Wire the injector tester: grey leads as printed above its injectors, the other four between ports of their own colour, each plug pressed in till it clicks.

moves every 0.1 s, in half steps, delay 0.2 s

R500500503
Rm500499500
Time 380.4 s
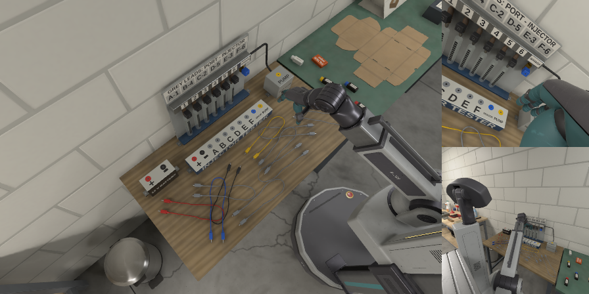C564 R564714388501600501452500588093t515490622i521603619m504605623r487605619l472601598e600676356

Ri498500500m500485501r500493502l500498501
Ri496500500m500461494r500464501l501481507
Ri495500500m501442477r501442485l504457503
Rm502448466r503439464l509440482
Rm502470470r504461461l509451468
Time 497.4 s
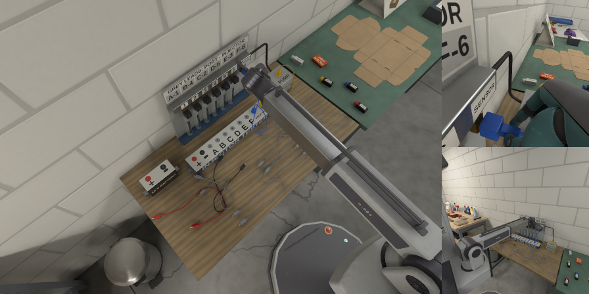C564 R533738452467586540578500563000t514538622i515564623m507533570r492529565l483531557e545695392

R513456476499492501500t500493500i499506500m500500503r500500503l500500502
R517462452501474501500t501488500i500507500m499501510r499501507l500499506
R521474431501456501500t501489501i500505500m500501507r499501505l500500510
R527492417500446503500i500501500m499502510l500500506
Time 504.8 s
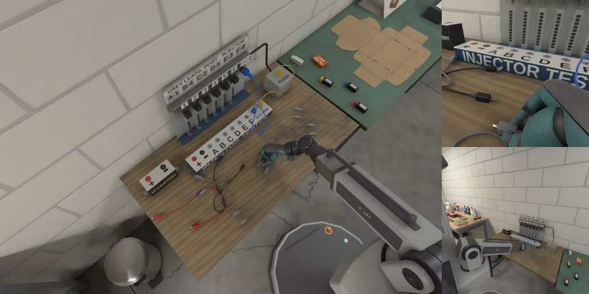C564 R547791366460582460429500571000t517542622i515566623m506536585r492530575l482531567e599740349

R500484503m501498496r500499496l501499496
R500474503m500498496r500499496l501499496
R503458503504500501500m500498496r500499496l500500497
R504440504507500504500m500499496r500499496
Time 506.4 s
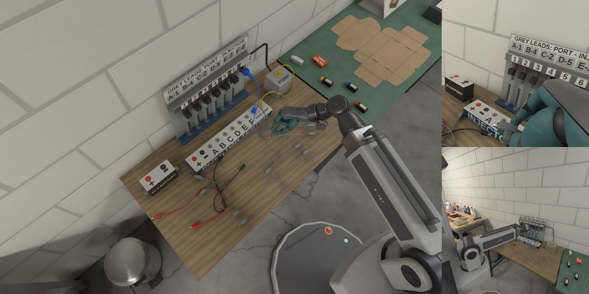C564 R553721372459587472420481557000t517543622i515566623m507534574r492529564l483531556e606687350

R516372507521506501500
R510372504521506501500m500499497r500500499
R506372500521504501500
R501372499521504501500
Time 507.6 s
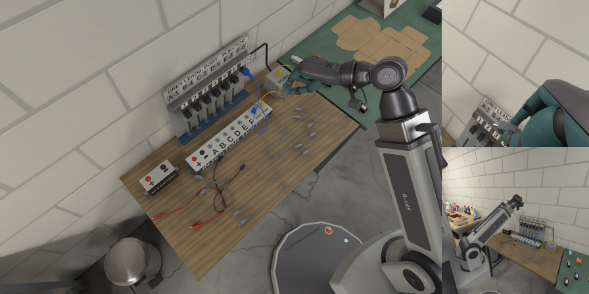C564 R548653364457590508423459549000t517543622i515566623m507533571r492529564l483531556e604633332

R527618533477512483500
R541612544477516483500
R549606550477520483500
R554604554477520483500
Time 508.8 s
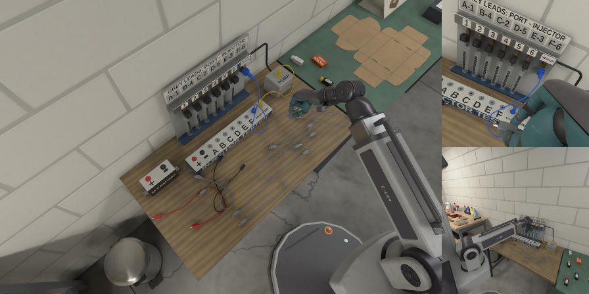C564 R570721388480596481443505582000t517543622i515566623m507533571r492529564l483531556e608673353

R422590527533498448500
R409572517537490446500
R404558508541486448500
R404550503542482449500
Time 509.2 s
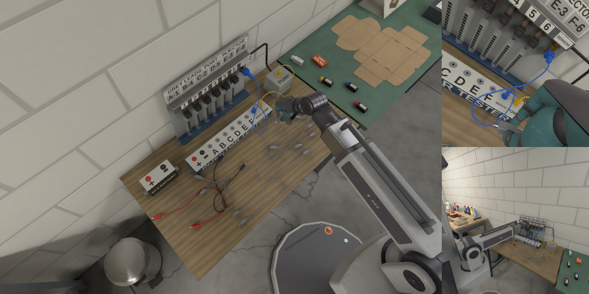C564 R560742396511599497447508584000t517543622i515566623m507533571r492529564l483531556e589687355

R404548503545480452500
R408548510547478456500
R412556523548476458500
R418564537547476459500
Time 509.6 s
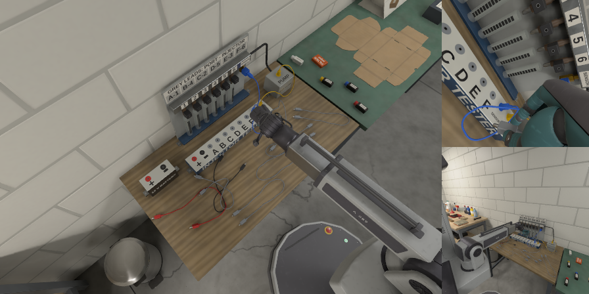C564 R542752398543585529439504579000t517543622i515566623m507533571r492529564l483531556e560700347

R438566557541480465500
R465562572535486470500
R491550576524492479500
R507536566513498487500
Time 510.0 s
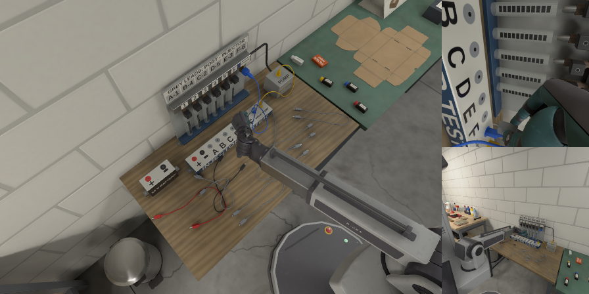C564 R528765408557557559428500570000t517543622i515566623m507533571r492529564l483531556e541723344

R513522550506502494500
R511512534
R508504520
hold
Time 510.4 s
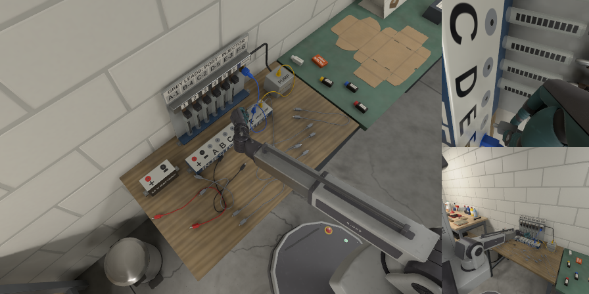C564 R529772420561547564428500569000t517543622i515566623m507533571r492529564l483531556e537735354

R501500501
hold
hold
R503502500501500507500
R504506499501500516500
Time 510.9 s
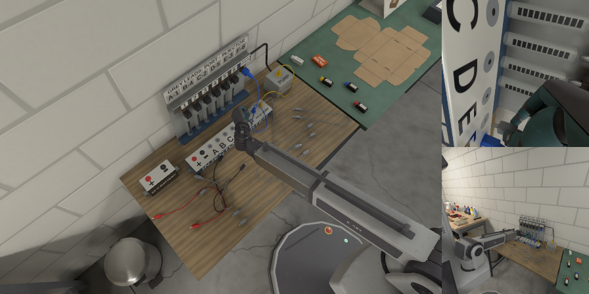C564 R530772422561547564427500569000t517543622i515566623m507533571r492529564l483531556e538736356

R506506497501500518500
R506506497501500518500
R504508499
R503508500501500504500
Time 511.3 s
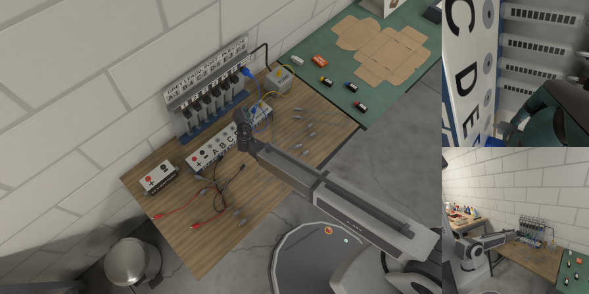C564 R530773421556552565428492569000t517543622i515566623m507533571r492529564l483531556e541737355

R501506501
R501506501
R501510501
R501512501
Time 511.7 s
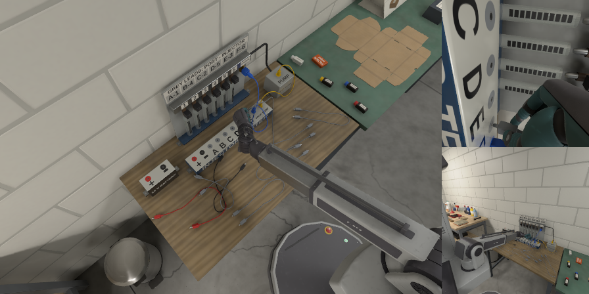C564 R531775421554553565428489569000t517543622i515566623m507533571r492529564l483531556e542738355

Rt503522489
hold
hold
R503500503
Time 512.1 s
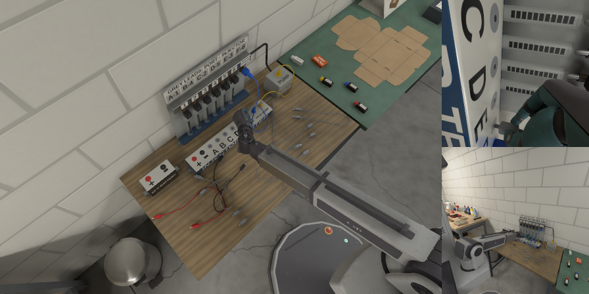C564 R531776421554553565428488569000t516544622i515567623m507533571r492529564l483531556e542739354

R503490503
R501484501
R500480500
R500486500
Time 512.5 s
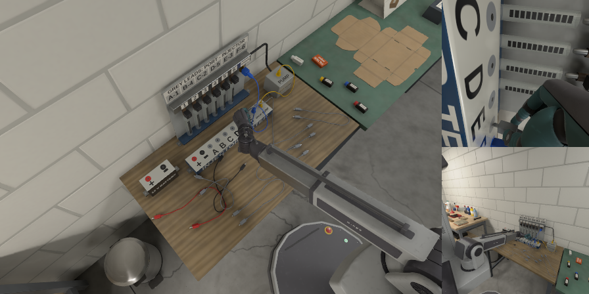C564 R531774421554553565428489569000t517543622i515567623m507533571r492529564l483531556e542739354

hold
hold
hold
R500500503499500499500
R501498504497500497500
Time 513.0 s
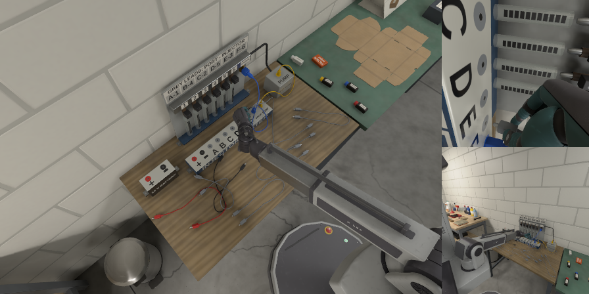C564 R531772421554553565428489569000t517543622i515567623m507533571r492529564l483531556e542736354

R501498504497500497500
hold
hold
R503508500
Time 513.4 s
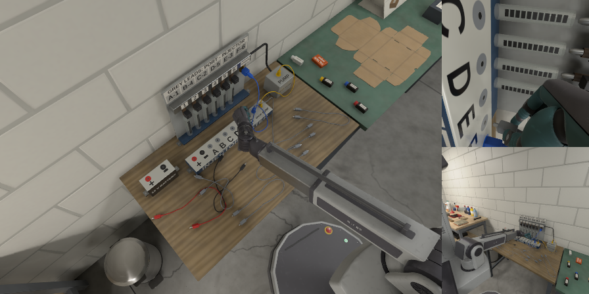C564 R531772421555553564428491569000t517543622i515567623m507533571r492529564l483531556e542735355

R503514500501500499500
R503514500t501521490i503478494
R501508501
R501506501
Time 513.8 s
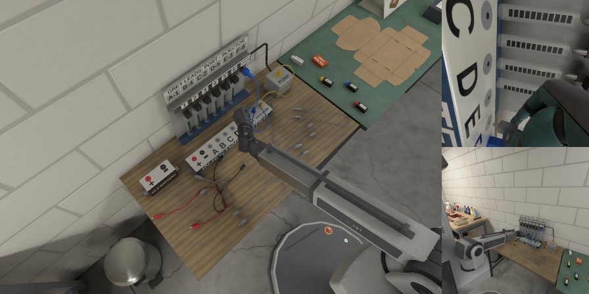C564 R531774421555553565428491569000t517543622i515567623m507533571r492529564l483531556e542737355

R501508501
R501510501
R503510503
R503510503
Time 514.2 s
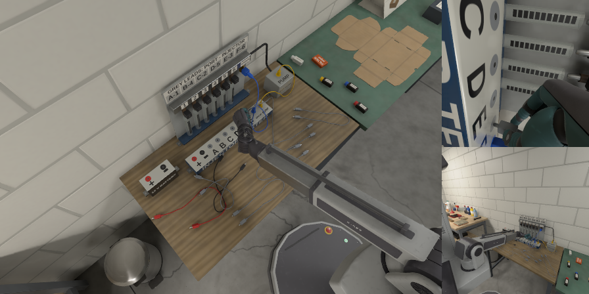C564 R531775421555553565428491569000t517543622i515566623m507533571r492529564l483531556e542739355

hold
hold
hold
R503500503
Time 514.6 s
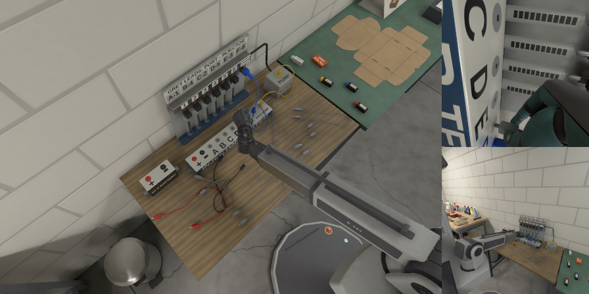C564 R531776420555552565428491569000t516544622i515567623m507533571r492529564l483531556e542739354

R503490503
R501484501
R500480500
R500486500
hold
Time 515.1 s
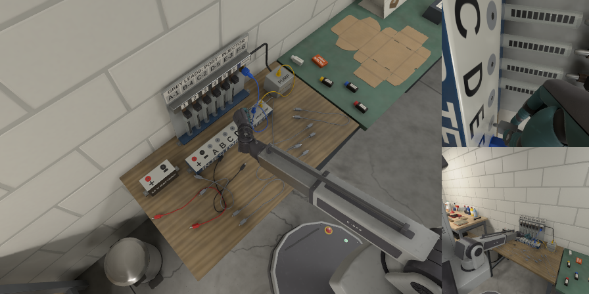C564 R531774421555553565428491569000t517543622i515567623m507533571r492529564l483531556e542737354

hold
R501500504501500501500
R501498504500500503500
hold
hold
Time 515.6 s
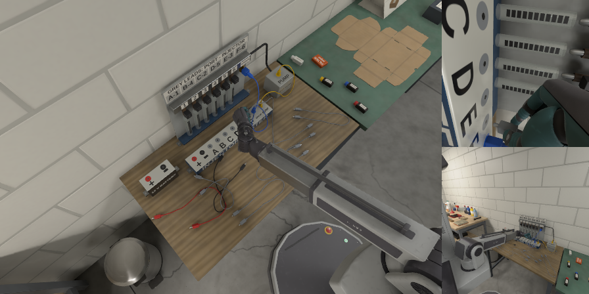C564 R531772421555553565428491569000t517543622i515567623m507533571r492529564l483531556e542736354

hold
R501508504
R503514506503500500500
R501514504
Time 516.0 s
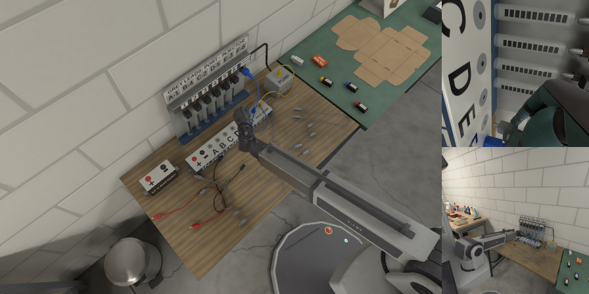C564 R531772421555553565428490569000t517543622i515567623m507533571r492529564l483531556e542736355

R500510503
R500508503
R501508501
R503508503
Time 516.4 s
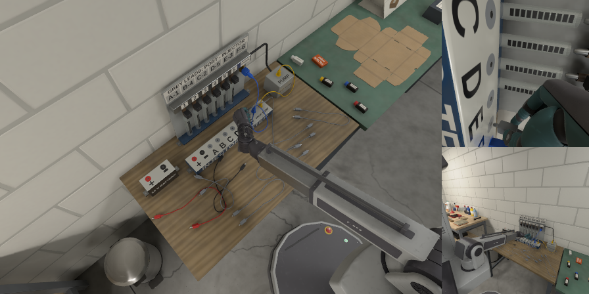C564 R531774421555552565428489569000t517543622i515567623m507533571r492529564l483531556e542738355

R503510503
R503512503
hold
hold
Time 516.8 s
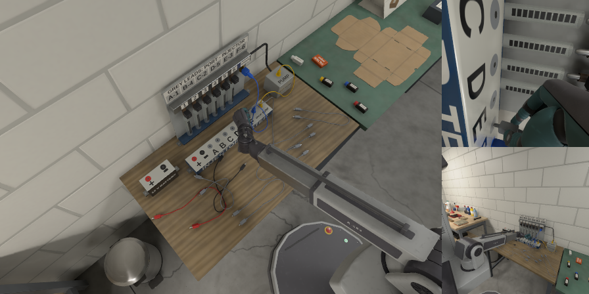C564 R531775421555552566428489569000t516544622i515567623m507533571r492529564l483531556e542740355

Rt504520490
R504506504
R503500503
R503492503
R500484503
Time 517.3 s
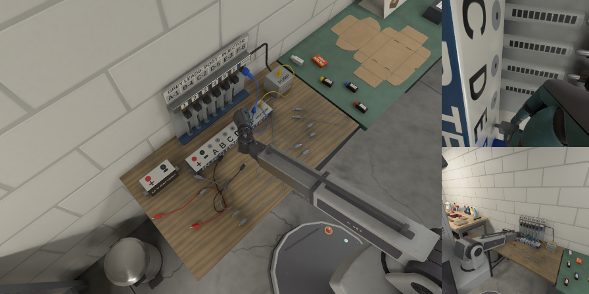C564 R531776421554552566428489568000t516544622i515567623m507533571r492529564l483531556e542740355

R500480503
R500486500
hold
R501500501t500520490
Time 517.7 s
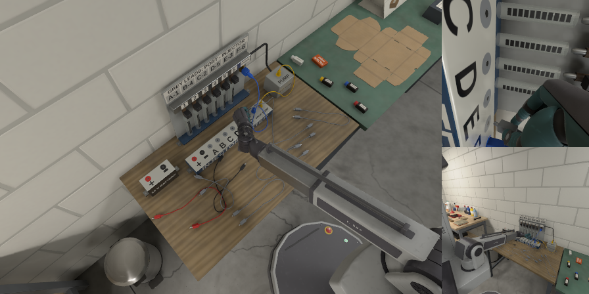C564 R531773422555552565428489569000t518543622i515566623m507533571r492529564l483531556e542737355

hold
hold
hold
R501496499487500496500
